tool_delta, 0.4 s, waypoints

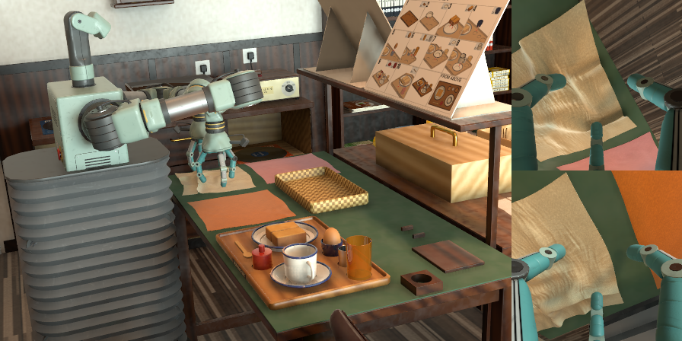R -154 663 2058, 0 100 -3, -69 -2 -73, 85, tips 0 -51 147, 43 25 146, -44 25 147. L -210 664 2242, 0 100 3, -29 -3 96, 86, tips 0 51 147, 44 -25 147, -45 -26 147. Base. Camera 702, -2 30 95, 100 6 0

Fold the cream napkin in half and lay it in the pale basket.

R495504497503497503479t500513500i490493500m510493500 L495499498504500502476t500487500i489506500m511507500 B500500500
